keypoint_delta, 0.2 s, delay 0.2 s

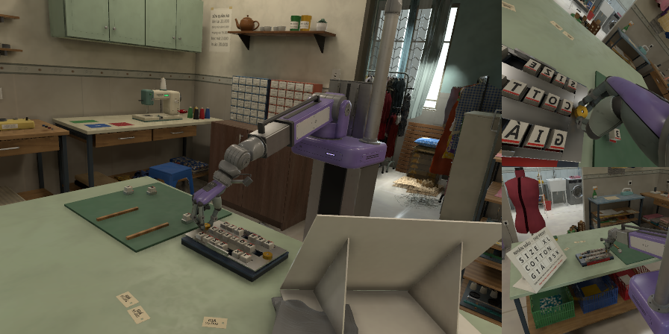R -101 472 989, 1 100 0, -81 1 -58, 16, tips 14 32 121, 24 64 123, 6 63 122, -9 30 73, -16 31 63. Base. Camera 518, 2 27 96, 100 -8 0

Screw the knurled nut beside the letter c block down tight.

R502500498490500482503499520t503508498i499493498m500498500r500498494l500499495 B500500500
